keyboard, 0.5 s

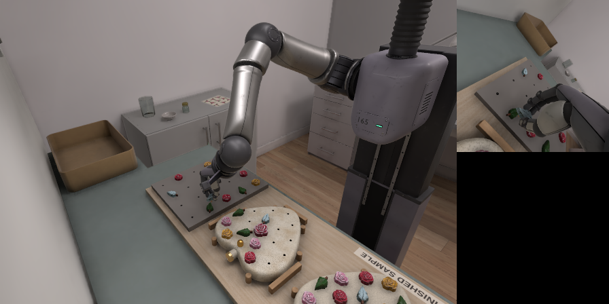R -68 472 574, 0 100 0, -61 0 79, 12, tips 12 27 104, 20 50 105, 6 53 105, -8 36 47. Base. Camera 569, -2 51 86, 100 5 0

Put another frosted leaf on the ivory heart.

> d60 r1 s84 q20 x12
